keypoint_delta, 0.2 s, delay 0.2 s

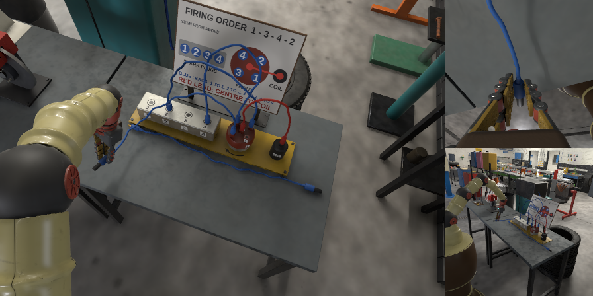R -328 906 439, -23 96 -12, 76 10 -64, 19. Base. Camera 993, 6 88 47, 100 -7 0

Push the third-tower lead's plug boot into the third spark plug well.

R546451477502492556473497583 B500500500
